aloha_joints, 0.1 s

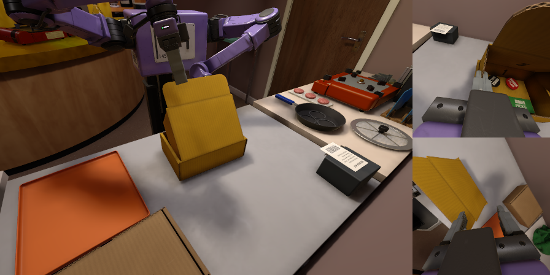R joints 121 46 80 103 -52 -95 17, 545 -146 294, 37 12 -92, 88 -37 31, 71. L joints 105 21 58 126 -123 -110 160, 502 40 135, 93 1 -37, 2 -100 2, 2. Torso joints 706. Base. Camera 981 -323 467, -68 40 -62, 49 87 4
[1.835, 0.361, 1.006, 2.207, -2.151, -1.926, 2.785, 0.02, 2.103, 0.798, 1.404, 1.797, -0.915, -1.664, 0.295, 0.75, 0.706, 0.000, 0.000, 0.000]

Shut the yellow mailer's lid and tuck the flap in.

[1.836, 0.364, 1.006, 2.205, -2.151, -1.906, 2.772, 0.00, 2.075, 0.606, 1.425, 1.639, -0.810, -1.780, 0.189, 0.75, 0.707, 0.000, 0.000, 0.000]
